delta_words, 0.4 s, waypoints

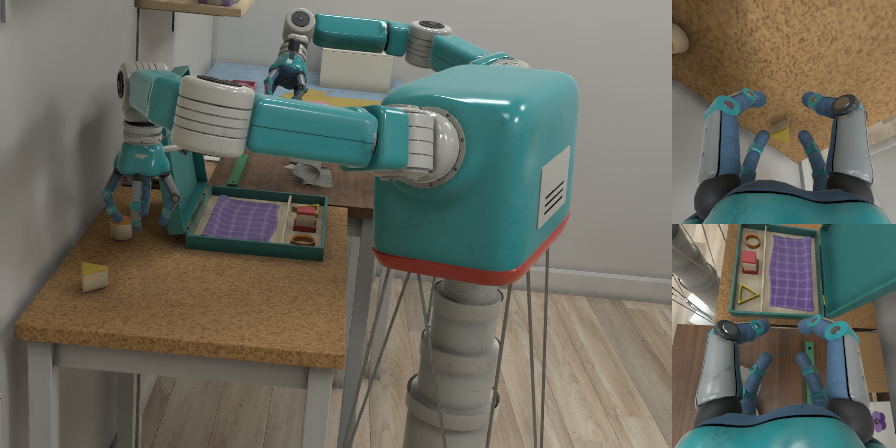R -73 458 1981, -9 70 -71, -76 41 50, 46, tips 0 -30 123, 29 0 123, 0 30 123, -30 0 123. L -262 530 1444, 0 100 0, 100 0 3, 55, tips 0 34 123, 34 0 123, 0 -34 123, -34 0 123. Base. Camera 634, 3 33 94, 100 -10 0

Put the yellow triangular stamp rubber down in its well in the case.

R down 1t500500500i500500499m500500500r499500500 L left 58 down 19 near 63 ccw 1 open 1t500500500i500500500m500500500r500500500 B500500500
